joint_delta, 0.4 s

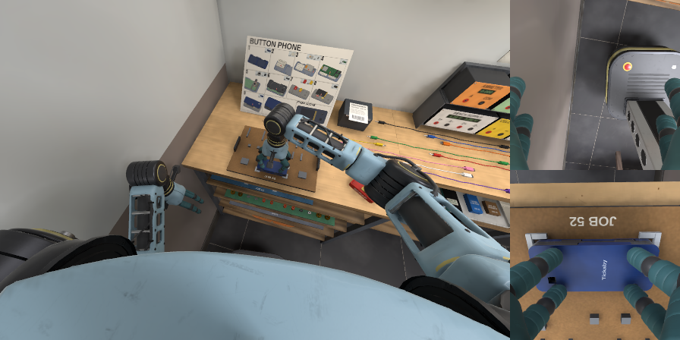R joints 58 14 -72 82 58 -94 -19, 471 -18 894, 0 0 -100, 16 99 0, 52, tips 19 -34 130, 19 34 131, -19 34 131, -19 -34 131. L joints -20 -1 12 133 4 -114 80, 289 293 853, 0 0 -100, 0 -100 0, 112, tips 19 66 131, 19 -66 131, -19 -66 131, -19 66 131. Torso joints 756. Base. Camera 119 9 1440, 50 6 -86, 12 -99 0

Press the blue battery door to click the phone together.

R489492493471494521485502t500499501i500500500m500501500r500500500 L506501499495499498501500 B500500500
